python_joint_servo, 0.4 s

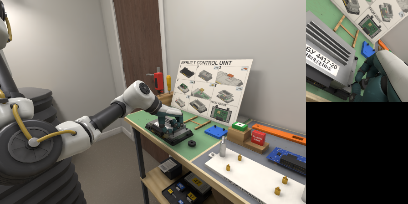R joints -13 34 108 -3 -64 42, 385 -454 45, 1 -20 -98, 88 -46 10, 0, tips 17 35 106, 19 54 108, 6 44 68, -10 41 61, -22 40 55. Torso joints 442. Base. Camera -78 -693 356, 78 54 -32, 55 -83 -9
arm.servo_j([-0.235, 0.585, 1.889, -0.054, -1.122, 0.736])
arm.gripper.move(0.000)
arm.move_thumb(0.017, 0.035, 0.106)
arm.move_index(0.019, 0.054, 0.108)
arm.move_middle(0.006, 0.044, 0.068)
arm.move_ring(-0.010, 0.041, 0.061)
arm.move_little(-0.022, 0.040, 0.055)
torso.move(0.442)
base.move(0.000, 0.000, 0.000)

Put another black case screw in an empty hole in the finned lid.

arm.servo_j([-0.234, 0.575, 1.877, -0.063, -1.111, 0.732])
arm.move_thumb(0.017, 0.036, 0.105)
arm.move_index(0.019, 0.052, 0.106)
arm.move_middle(0.006, 0.044, 0.069)
arm.move_little(-0.021, 0.040, 0.055)
